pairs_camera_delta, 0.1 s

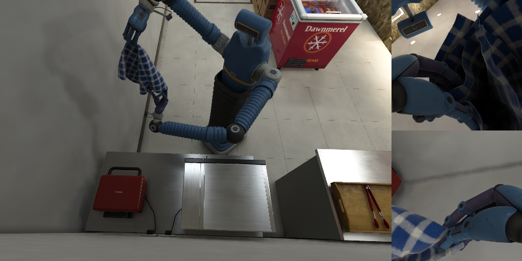R -291 -407 860, -55 41 73, -24 76 -61, 0, tips 15 28 144, 25 43 143, 5 43 144, -10 42 138. L -240 -238 1058, -28 -68 -67, -76 59 -28, 48, tips 15 -10 144, 24 -73 142, 6 -73 142, -8 -31 70. Camera 2267, 0 -48 -88

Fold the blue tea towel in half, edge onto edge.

R: position x=+0 y=+0 z=+0 rotation rx=+0.1 ry=+0.0 rz=+0.0 grip=-1 thumb thumb_x=+3 thumb_y=+34 thumb_z=-5 index index_x=-8 index_y=-17 index_z=-11 middle middle_x=+0 middle_y=-10 middle_z=-7 ring ring_x=+0 ring_y=+0 ring_z=-1 | L: position x=-3 y=-2 z=+2 rotation rx=-1.5 ry=-4.9 rz=-6.4 thumb thumb_x=+0 thumb_y=+0 thumb_z=+0 index index_x=+0 index_y=+0 index_z=+0 middle middle_x=+0 middle_y=+0 middle_z=+0 ring ring_x=+0 ring_y=+0 ring_z=+0
